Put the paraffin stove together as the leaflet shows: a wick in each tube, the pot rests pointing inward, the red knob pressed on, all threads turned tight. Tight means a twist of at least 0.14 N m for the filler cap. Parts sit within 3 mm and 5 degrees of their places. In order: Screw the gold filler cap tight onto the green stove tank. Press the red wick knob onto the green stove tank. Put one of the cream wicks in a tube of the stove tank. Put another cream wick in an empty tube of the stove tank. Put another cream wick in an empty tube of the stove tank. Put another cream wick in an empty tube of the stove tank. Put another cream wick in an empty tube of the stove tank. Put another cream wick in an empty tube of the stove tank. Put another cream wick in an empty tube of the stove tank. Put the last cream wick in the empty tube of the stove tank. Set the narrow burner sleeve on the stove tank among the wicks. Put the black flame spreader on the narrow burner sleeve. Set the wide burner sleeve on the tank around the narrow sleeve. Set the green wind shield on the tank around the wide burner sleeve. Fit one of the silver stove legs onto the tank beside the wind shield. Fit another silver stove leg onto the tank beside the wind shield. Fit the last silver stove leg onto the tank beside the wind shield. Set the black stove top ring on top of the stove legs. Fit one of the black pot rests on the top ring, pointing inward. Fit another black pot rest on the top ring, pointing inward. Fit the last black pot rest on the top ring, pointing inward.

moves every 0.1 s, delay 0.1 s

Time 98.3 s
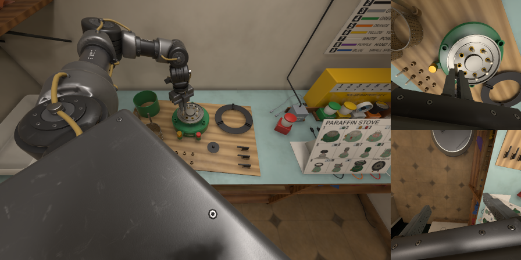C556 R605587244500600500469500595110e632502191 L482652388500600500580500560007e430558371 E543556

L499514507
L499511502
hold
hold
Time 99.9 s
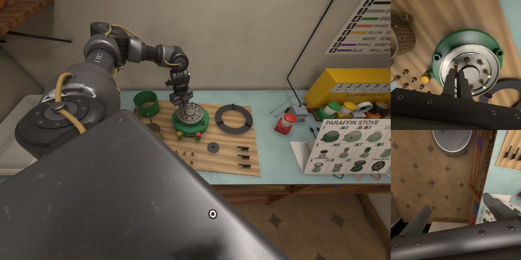C556 R605587244500600500469500595110e632502191 L481661392500600500580500560007e432562372 E543556

L500505500
L500505500
L500505500
L500506500
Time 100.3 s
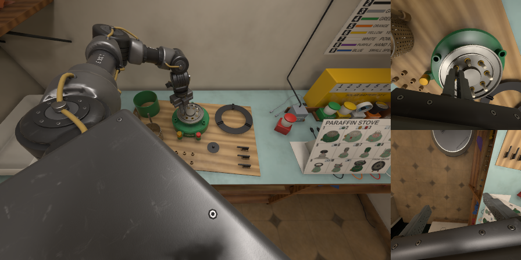C556 R605587244500600500469500595110e632502191 L481663392500600500580500560007e433563372 E543556

L500506500
L500506500
L500505500
L500505500
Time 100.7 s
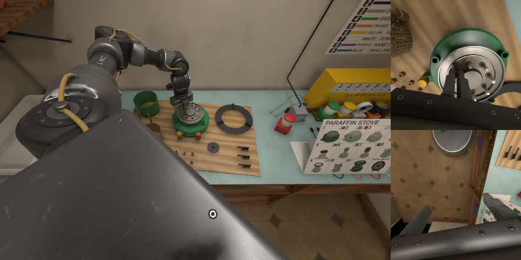C556 R605587244500600500469500595110e632502191 L481666392500600500580500560007e434564372 E543556

L500504500
hold
hold
L500501499500500500516
hold
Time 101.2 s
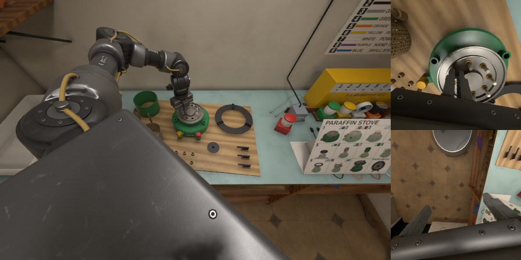C556 R605587244500600500469500595110e632502191 L481667392500600500580500560007e434565372 E543556

hold
hold
L500497500
L500487500
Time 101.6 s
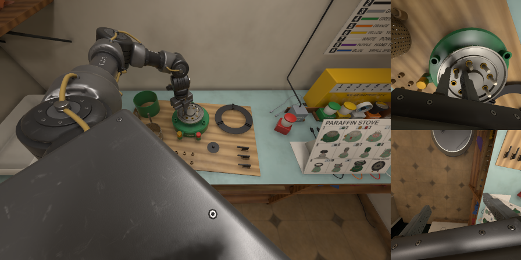C556 R605587244500600500469500595110e632502191 L481667392500600500580500560022e434565372 E543556

L500477499
L499474494
L497479485500499500500
L495491472500497500500
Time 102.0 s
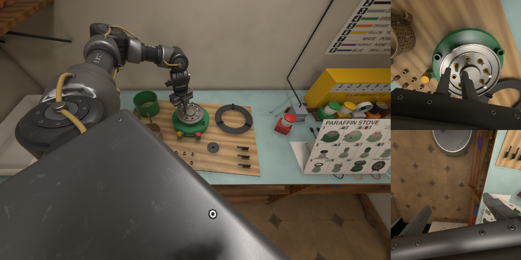C556 R605587244500600500469500595110e632502191 L481659391500600500580500560023e431561371 E543556

L493502460499496500500
L492510448499496500500e487502496
L491512442500496500500
L490512439500495500500
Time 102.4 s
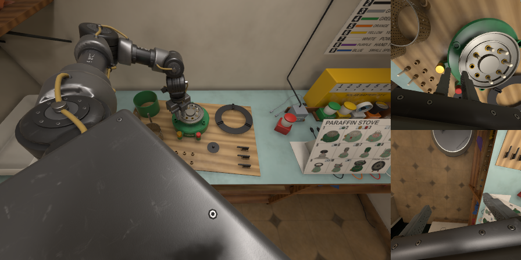C556 R605587244500600500469500595110e632502191 L479659375500600500577500564023e425561370 E543556

L490512438499495500500
L490513438499495500500
L490514441499495500500
L491516449499496500500
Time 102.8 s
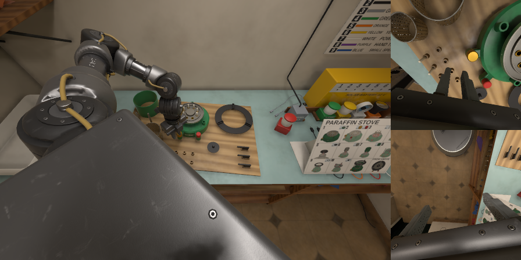C556 R605587244500600500469500595110e632502191 L475664349500600500572499570023e424566369 E543556

L494518461500497500500
L496522476
L498522488
L499514496
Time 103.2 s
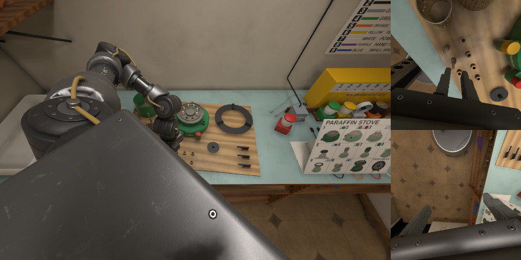C556 R605587244500600500469500595110e632502191 L471673332500600501568500573023e429577367 E543556

hold
hold
hold
hold
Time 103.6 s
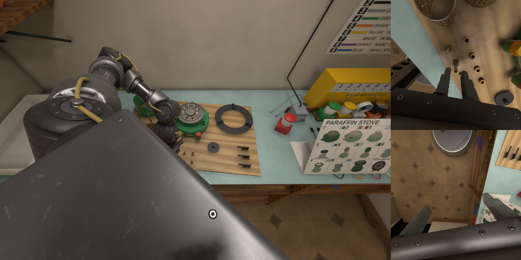C556 R605587244500600500469500595110e632502191 L471675331500600500569500573023e429578367 E543556

L500501500
L500506500
L500511499e504503500
L501513499e503505499
L501512500e501506498
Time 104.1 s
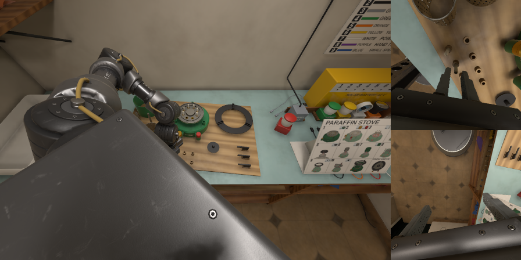C556 R605587244500600500469500595110e632502191 L471678331500600500568500573023e429579367 E543556

L500509500
L500505500500499500478
hold
hold
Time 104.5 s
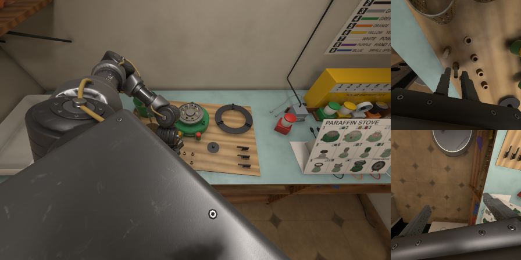C556 R605587244500600500469500595110e632502191 L472682331500600500568500573022e430581366 E543556

hold
L500498500
L500489500
L500477501
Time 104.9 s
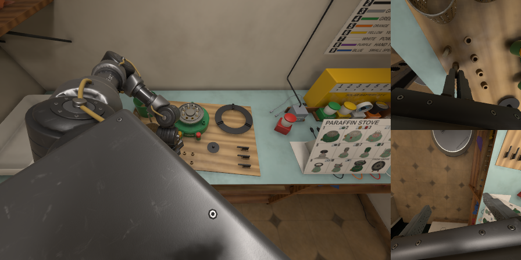C556 R605587244500600500469500595110e632502191 L472682331500600500568500573006e430581366 E543556

L503467505
L506462513
L511467527
L517474540
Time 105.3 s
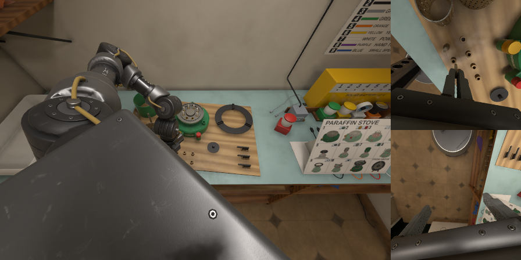C556 R605587244500600500469500595110e632502191 L473669333501600500568499573006e429574368 E543556

L521481550
L523483555e505481505
L524484557e508481506
L524484555
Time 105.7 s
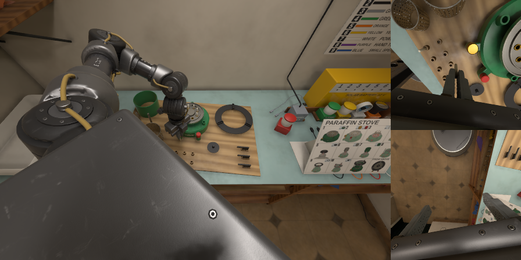C556 R605587244500600500469500595110e632502191 L482659356500600500568500573006e430562371 E543556

L523484553
L522485551
L517490542
L513495531
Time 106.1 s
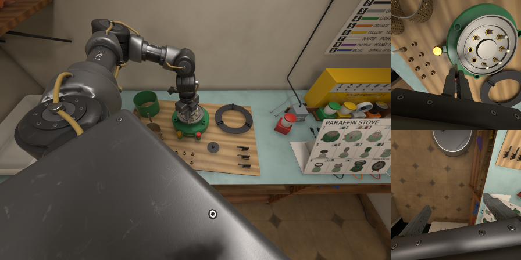C556 R605587244500600500469500595110e632502191 L491652378500600500568500573006e437559373 E543556

L508506518
L504514508
L500512503
hold
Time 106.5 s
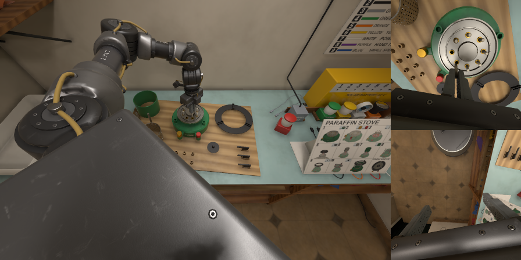C556 R605587244500600500469500595110e632502191 L494655385500600500568500573006e441560373 E543556

hold
hold
hold
L500502499
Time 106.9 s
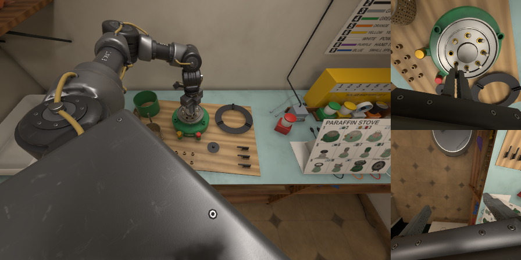C556 R605587244500600500469500595110e632502191 L494656385500600500568500573006e441561373 E543556

L501504500
L501505500
L500505500
L499505500
